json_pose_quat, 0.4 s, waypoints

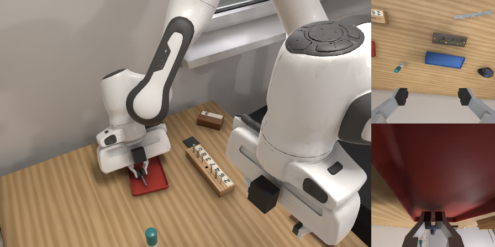R 627 -441 820, 8 44 -89, -98 19 0, 6. L 616 -22 1116, 0 0 -100, 0 100 0, 80. Camera 913 140 1554, -46 -60 -66, -79 61 0
{"right": {"position": [0.627, -0.441, 0.820], "rotation": [0.177, -0.618, 0.752, 0.147], "gripper": 0.006}, "left": {"position": [0.616, -0.022, 1.116], "rotation": [0.000, 0.000, -1.000, 0.000], "gripper": 0.080}}

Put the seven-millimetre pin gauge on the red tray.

{"right": {"rotation": [0.176, -0.618, 0.752, 0.146], "gripper": 0.021}}
